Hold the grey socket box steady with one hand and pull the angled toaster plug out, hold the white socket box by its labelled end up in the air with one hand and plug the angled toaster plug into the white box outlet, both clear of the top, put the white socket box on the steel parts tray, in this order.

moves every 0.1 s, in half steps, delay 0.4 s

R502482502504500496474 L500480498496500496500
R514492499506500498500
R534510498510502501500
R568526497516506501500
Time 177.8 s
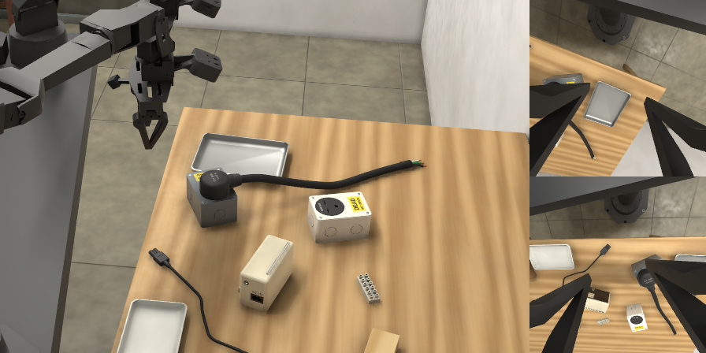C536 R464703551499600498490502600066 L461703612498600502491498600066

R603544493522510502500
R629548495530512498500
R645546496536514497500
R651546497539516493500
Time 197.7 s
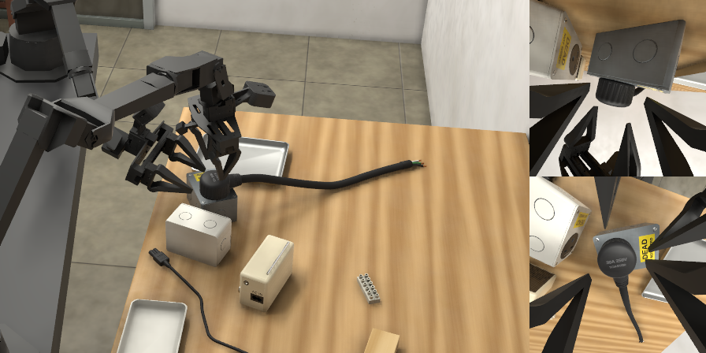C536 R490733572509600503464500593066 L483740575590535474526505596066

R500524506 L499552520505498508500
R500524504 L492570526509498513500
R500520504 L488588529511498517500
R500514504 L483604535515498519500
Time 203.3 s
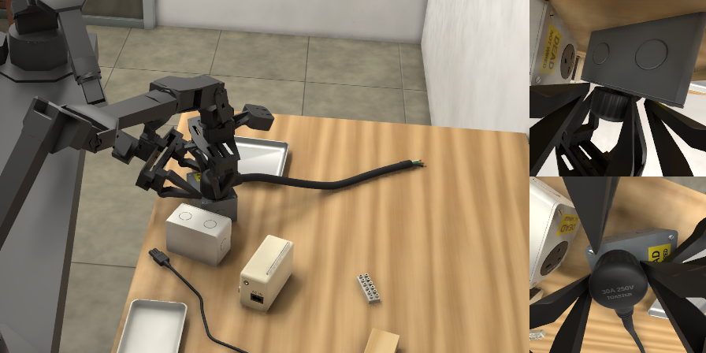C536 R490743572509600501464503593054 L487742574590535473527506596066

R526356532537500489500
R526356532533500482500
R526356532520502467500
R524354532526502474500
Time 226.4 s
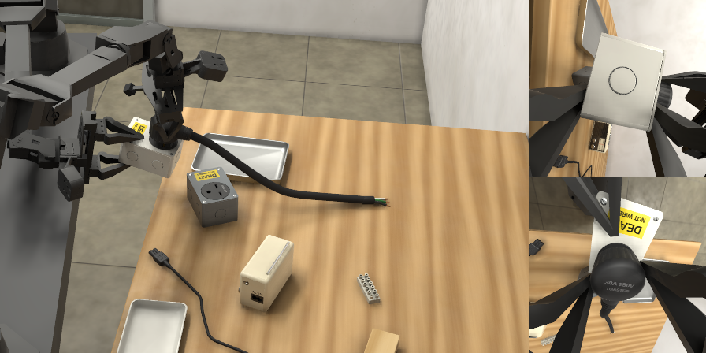C536 R467719581504598519479482596054 L456729582595517525520402491055

R410534526487484511500 L561364512482494475500
R410536520503486514500 L561366512472492472500
R410534524497484512500 L561364512478492474500
R408532528483482509500 L561364514488494477500
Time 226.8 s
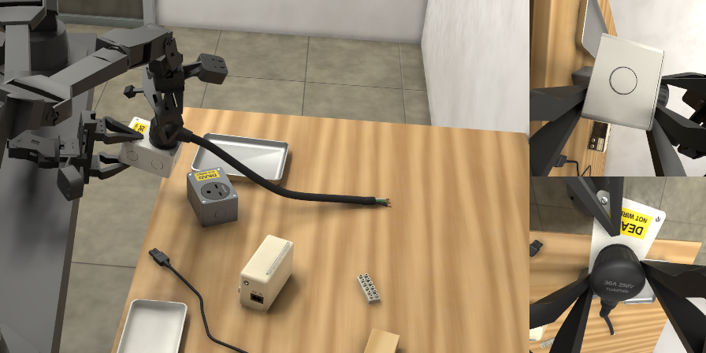C536 R467720581503598521480480596054 L456729582595517525519402493055

R410532524489482511500 L561366512482492475500
R412532520503484514500 L561366512472492472500
R410530522495484512500 L561366512478492474500
R410530526481482509500 L563366512488494477500
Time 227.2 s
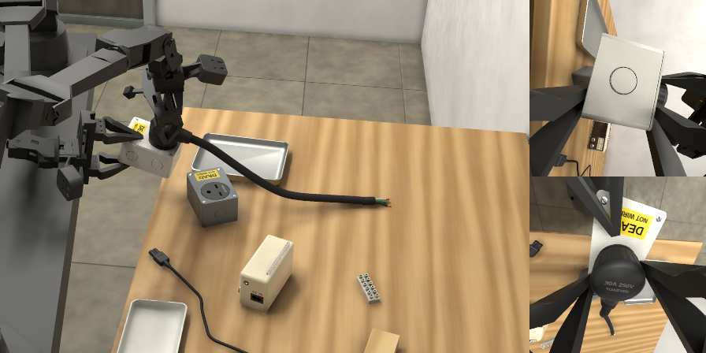C536 R467720581504598521480481596054 L456729582595517525519402493055

R412532524489484511500 L563366512482492475500
R414534520503486514500 L563368512472492472500
R412532524497484512500 L563366512478492474500
R412530528481482509500 L563366514488492477500
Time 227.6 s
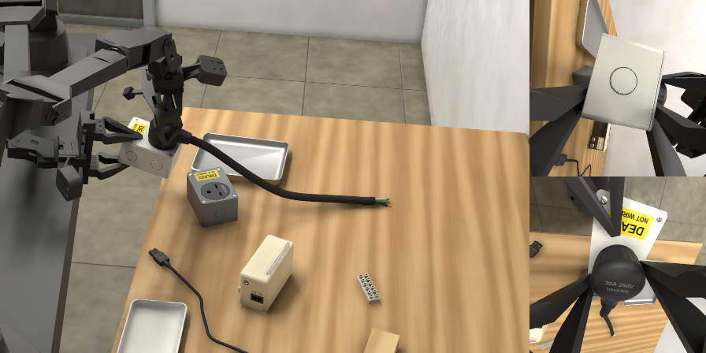C536 R467721581503598521480481596054 L455729582595517524519402493055

R412532524489484511500 L563368514482492475500
R412534520503486514500 L563368514474492472500
R412532524497484512500 L563368514478492474500
R412528530481482507500 L563368516488492477500
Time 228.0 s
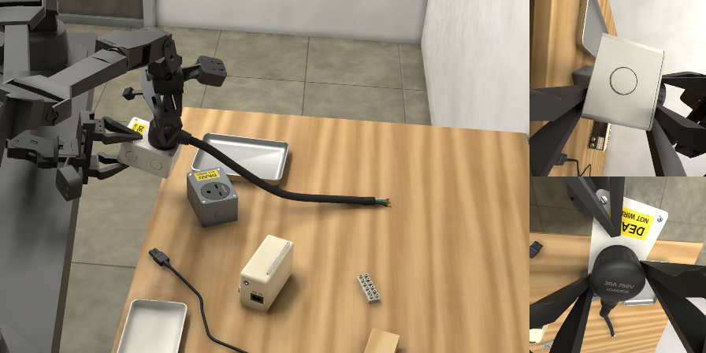C536 R467721581503598520480481596054 L455729582596517524519402493055

R412530526489484511500 L563368514482492475500
R412532522503486514500 L563368514474492472500
R412530524497486512500 L563366514480492475500
R412530530483482509500 L563366514488492477500
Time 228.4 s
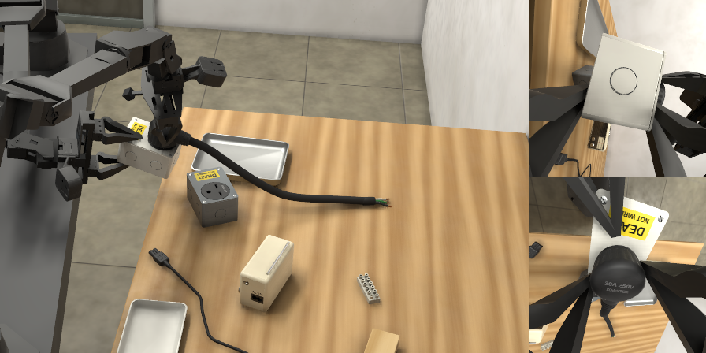C536 R466721581503598520480481596054 L455729581596517524519402493055

R412530526489484511500 L563366512482492475500
R414530522505486514500 L563368512474492472500
R414530526497486512500 L563366512480492475500
R414528532483484507500 L563366514488492477500
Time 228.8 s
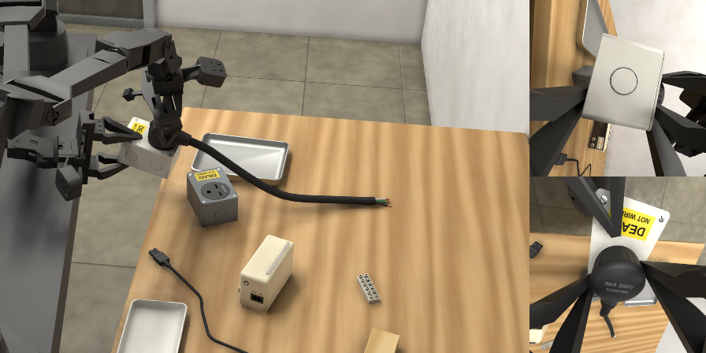C536 R466722581503598520480481596054 L455729581596517524519402493055

R414528528489484509500 L563366514482492475500
R412530522505486514500 L563368512474492472500
R412528526499484512500 L563366512480492475500
R410526530483482509500 L563366514488492477500
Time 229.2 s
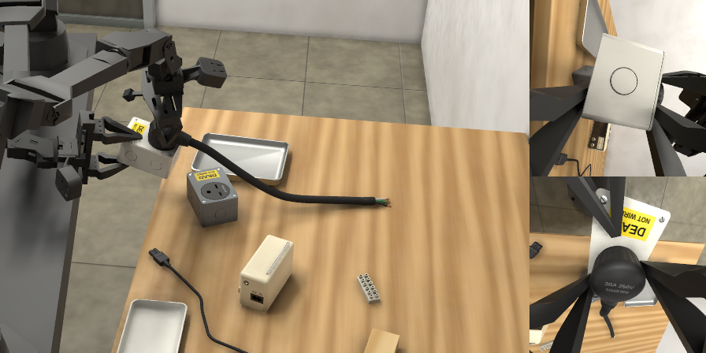C536 R466722581503598520480481596054 L455729581596517524519402493055

R412528528489484511500 L563366512482492475500
R412528522505486514500 L563368510474492472500
R412528526499484510500 L563368512478492474500
R412526530483482507500 L563366512486492477500
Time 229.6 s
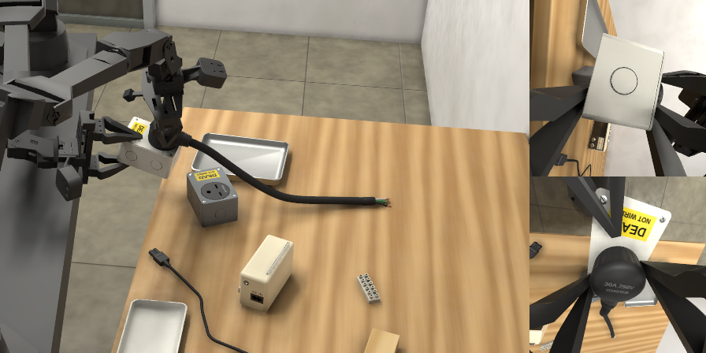C536 R467722581503598520480481596054 L455729582595517524519402492055

R414526526489484509500 L563368510480492475500
R414528520503486514500 L563368510474492472500
R412526522499486512500 L563368510480492475500
R412526528483482507500 L563366510488494477500
